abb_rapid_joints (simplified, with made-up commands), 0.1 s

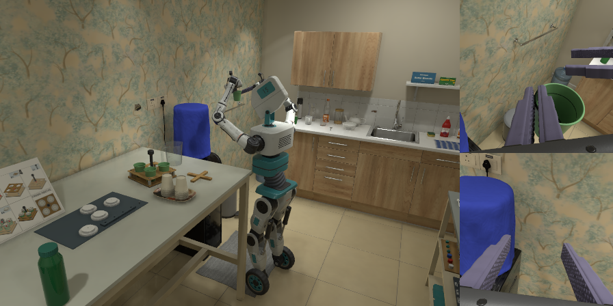R joints 128 60 -71 88 -81 76 11, 540 -287 1459, 82 39 -41, 43 -90 0, 76. L joints 115 5 -43 74 75 -85 -135, 495 -101 1491, 58 -69 -44, -61 -72 33, 6. Torso joints 395. Base. Camera -1164 1945 1920, 60 -73 -34, -77 -64 2
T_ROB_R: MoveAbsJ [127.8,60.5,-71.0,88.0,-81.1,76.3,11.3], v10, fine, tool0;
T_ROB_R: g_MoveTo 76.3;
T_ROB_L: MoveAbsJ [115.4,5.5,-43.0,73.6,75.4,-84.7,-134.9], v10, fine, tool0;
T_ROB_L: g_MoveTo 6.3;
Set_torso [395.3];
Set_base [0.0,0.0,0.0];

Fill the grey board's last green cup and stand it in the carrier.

T_ROB_R: MoveAbsJ [127.9,60.6,-70.9,88.2,-81.1,76.4,11.5], v300, fine, tool0;
T_ROB_L: MoveAbsJ [115.5,5.5,-43.0,73.8,75.4,-84.8,-134.7], v200, fine, tool0;
T_ROB_L: g_MoveTo 0.3;
Set_base [16.4,0.1,3.0];
